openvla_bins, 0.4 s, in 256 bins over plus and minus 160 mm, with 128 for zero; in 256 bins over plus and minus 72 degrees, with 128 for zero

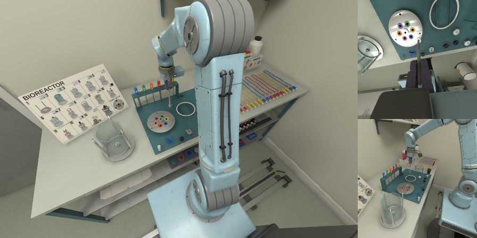R -53 -155 682, 0 62 79, 90 -34 27, 6. Base. Camera 710, 0 -63 -78

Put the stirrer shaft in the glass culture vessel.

68 149 82 128 129 129 0 128 128 128
